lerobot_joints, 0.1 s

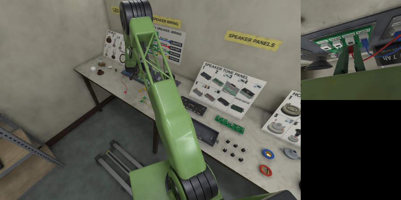R joints -5 53 99 -76 31 127, 971 -47 45, 33 -47 -82, 81 58 -1, 15. Torso joints 665. Base. Camera 16 171 785, 65 -20 -74, -29 -96 0
{"j1.pos": -4.6, "j2.pos": 52.7, "j3.pos": 99.3, "j4.pos": -75.8, "j5.pos": 31.0, "j6.pos": 127.3, "grip.pos": 14, "t1.pos": 664.7, "forward.pos": 0.0, "left.pos": 0.0, "turn_left.pos": 0.0}

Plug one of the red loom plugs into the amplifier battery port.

{"j1.pos": -4.6, "j2.pos": 53.2, "j3.pos": 99.2, "j4.pos": -76.5, "j5.pos": 30.8, "j6.pos": 128.1, "grip.pos": 0, "t1.pos": 664.7, "forward.pos": 0.0, "left.pos": -0.2, "turn_left.pos": 0.0}
